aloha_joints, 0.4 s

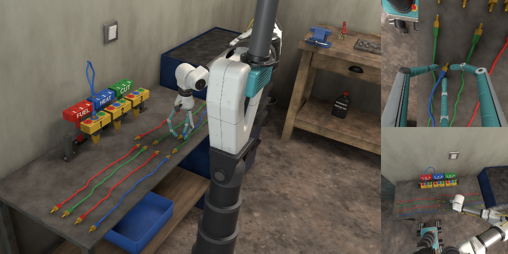R joints 82 77 -124 130 59 -61 84, 357 -355 18, 0 1 -100, 92 -39 0, 36, tips 0 -24 199, 21 12 199, -21 12 199. Torso joints 444. Base. Camera -289 876 929, 38 -76 -53, -87 -49 8
[1.435, 1.349, -2.161, 2.267, 1.025, -1.057, 1.471, 0.20, 0.000, -0.024, 0.199, 0.021, 0.012, 0.199, -0.021, 0.012, 0.199, 0.444, 0.000, 0.000, 0.000]

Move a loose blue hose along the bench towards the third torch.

[1.428, 1.344, -2.163, 2.265, 1.012, -1.058, 1.482, 0.20, 0.000, -0.025, 0.199, 0.021, 0.012, 0.199, -0.021, 0.012, 0.199, 0.444, 0.000, 0.000, 0.000]
